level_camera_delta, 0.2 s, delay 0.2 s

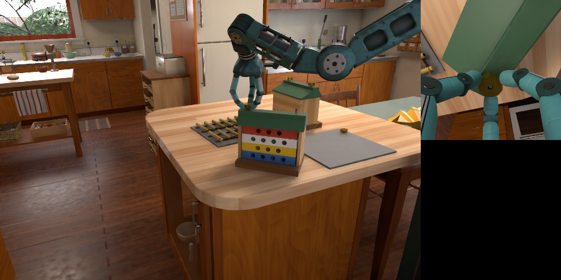R 117 254 961, 1 100 0, -39 1 -92, 26, tips 0 -21 152, 18 10 152, -18 11 152. Base. Camera 1377, -1 37 93, 100 3 0

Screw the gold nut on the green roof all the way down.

R500500500499407500505t500498500i502501500m497501499 B500500500
